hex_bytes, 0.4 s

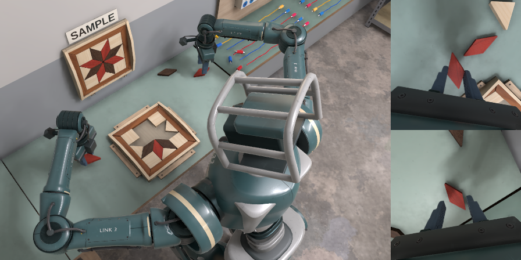R 94 1009 960, 0 100 0, -27 0 96, 46. L -294 994 517, 0 100 0, 31 0 95, 33. Base. Camera 1051, 5 84 54, 100 -6 0

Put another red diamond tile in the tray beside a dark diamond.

80080080080080080093E47BB937E180A7FB637C4A800800800
